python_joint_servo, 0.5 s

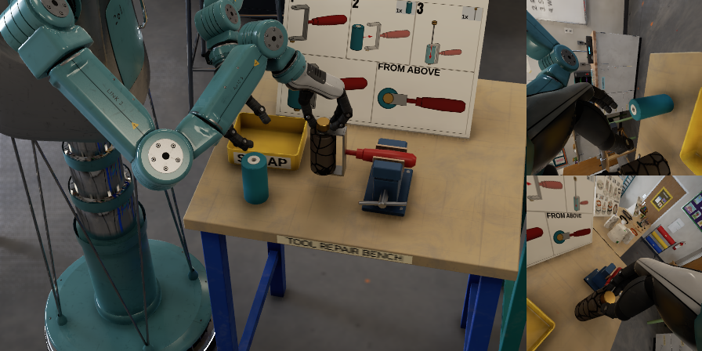R joints 46 31 -48 110 23 -92 54, 511 -158 169, 1 1 -100, 100 -7 1, 24, tips 15 26 125, 24 65 126, 6 65 125. L joints 68 10 -95 105 32 -40 -18, 378 -164 152, 63 -29 -72, 42 91 0, 66, tips 15 -7 125, 21 -87 126, 4 -88 125. Torso joints 398. Base. Camera 494 -1429 1245, -6 72 -69, 100 4 -5
right.servo_j([0.811, 0.534, -0.837, 1.919, 0.399, -1.599, 0.947])
right.gripper.move(0.024)
right.move_thumb(0.015, 0.026, 0.125)
right.move_index(0.024, 0.065, 0.126)
right.move_middle(0.006, 0.065, 0.125)
left.servo_j([1.193, 0.167, -1.657, 1.824, 0.556, -0.695, -0.321])
left.gripper.move(0.066)
left.move_thumb(0.015, -0.007, 0.125)
left.move_index(0.021, -0.087, 0.126)
left.move_middle(0.004, -0.088, 0.125)
torso.move(0.398)
base.move(0.000, 0.000, 0.000)

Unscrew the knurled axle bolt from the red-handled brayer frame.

right.servo_j([0.813, 0.488, -0.846, 1.906, 0.325, -1.687, 1.047])
right.gripper.move(0.004)
right.move_thumb(0.016, 0.041, 0.120)
right.move_index(0.023, 0.056, 0.123)
right.move_middle(0.006, 0.059, 0.123)
left.servo_j([1.193, 0.167, -1.657, 1.823, 0.557, -0.694, -0.322])
left.move_thumb(0.015, -0.006, 0.125)
